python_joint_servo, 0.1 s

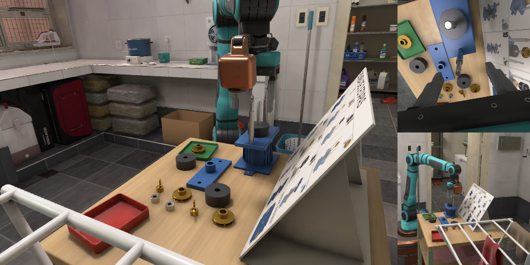R joints -10 5 91 0 84 29, 700 114 992, 1 0 -100, 32 95 0, 76. Camera 1333 107 1170, -91 -18 -36, -18 98 -5
arm.servo_j([-0.177, 0.083, 1.589, -0.003, 1.459, 0.502])
arm.gripper.move(0.076)

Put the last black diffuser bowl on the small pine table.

arm.servo_j([-0.223, -0.012, 1.676, -0.001, 1.472, 0.548])
